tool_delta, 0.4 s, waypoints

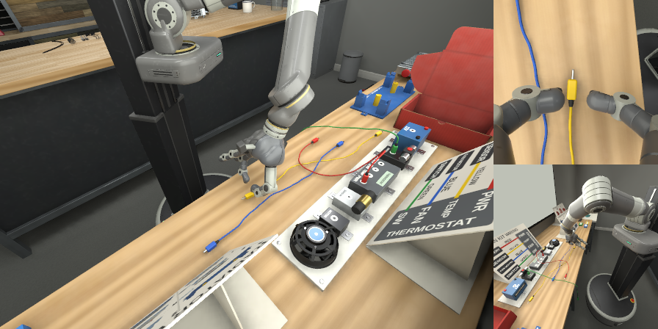R -18 490 455, -39 90 -17, -53 -6 85, 22, tips 0 -24 158, 30 124 157, 0 22 160, -30 124 158. Base. Camera 1356, -4 67 74, 100 5 0

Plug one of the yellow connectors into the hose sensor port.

R483497537500500502501t500499500i500500500m500501500r500501500 B500500500
